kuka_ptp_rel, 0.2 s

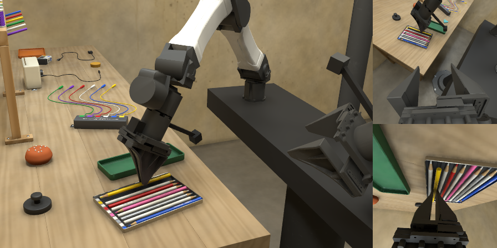R joints 41 47 76 27 102 19, 476 38 26, 50 16 -85, -32 95 -1, 7. L joints -44 -18 141 79 41 81, 252 266 192, 36 -71 -60, -76 -60 25, 75. Camera 644 838 489, -28 -88 -38, -95 30 2

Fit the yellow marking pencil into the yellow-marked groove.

R: PTP_REL {A1 0.03, A2 -0.03, A3 0.26, A4 -0.30, A5 -0.24, A6 0.13}
R: GRIP(5.4)
